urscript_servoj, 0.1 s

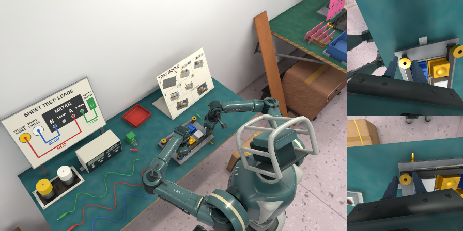R joints 73 48 -78 104 -101 93 -134, 451 -213 65, -1 0 -100, -15 99 0, 37. L joints 83 20 -90 93 -97 88 136, 454 38 66, 0 0 -100, 89 -45 0, 37. Torso joints 399. Base. Camera -60 649 1362, 44 -46 -77, -69 -73 4
servoj([1.2762, 0.8362, -1.3562, 1.8207, -1.7605, 1.6192, -2.3307]) # right
rq_move(169) # right
servoj([1.4503, 0.3541, -1.5758, 1.6196, -1.6849, 1.5306, 2.3722]) # left
rq_move(169) # left
set_torso([0.399])
set_base([0.000, 0.000, 0.0000])

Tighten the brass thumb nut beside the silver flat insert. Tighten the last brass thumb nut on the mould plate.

servoj([1.2761, 0.8360, -1.3555, 1.8190, -1.7584, 1.6192, -2.3323]) # right
servoj([1.4502, 0.3543, -1.5759, 1.6189, -1.6839, 1.5302, 2.3688]) # left
set_base([0.000, 0.000, 0.0001])
